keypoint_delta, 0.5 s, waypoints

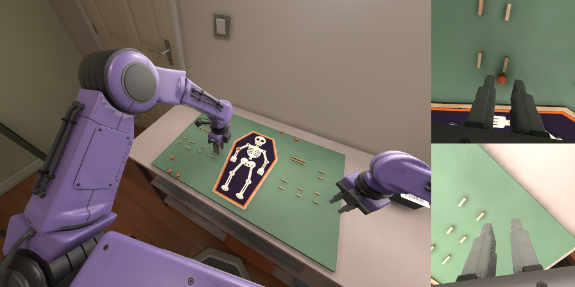R 391 511 173, -1 100 0, 38 0 -92, 22. L 15 561 436, 1 100 0, 51 0 86, 22. Base. Head 16 50. Camera 1410, 0 77 64, 100 0 0

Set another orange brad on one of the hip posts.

R500500499 L500526499497500500497499500 B500500500
